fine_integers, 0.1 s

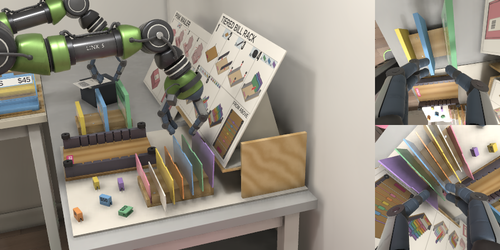R 659 -193 160, -4 15 -99, -84 53 11, 30, tips 0 -24 145, 12 23 147, -12 24 147. L 552 246 167, 0 0 -100, 96 -29 0, 31, tips 0 24 145, 12 -23 146, -12 -24 147. Base. Camera 352 -1324 691, 25 88 -41, 95 -29 -5
65893,-19271,15957,-14846,27139,2277,3048,0,-2419,14536,1152,2322,14670,-1151,2357,14662,55157,24565,16686,25194,18710,-39,3063,0,2418,14490,1152,-2346,14636,-1152,-2364,14670,0,0,0

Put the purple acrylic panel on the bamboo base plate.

68386,-20433,16505,-19954,26174,-1069,3039,0,-2411,14540,1152,2366,14677,-1151,2414,14656,55144,24576,16695,25190,18706,-43,3079,0,2490,14493,1152,-2283,14627,-1152,-2430,14664,14,-5,-1
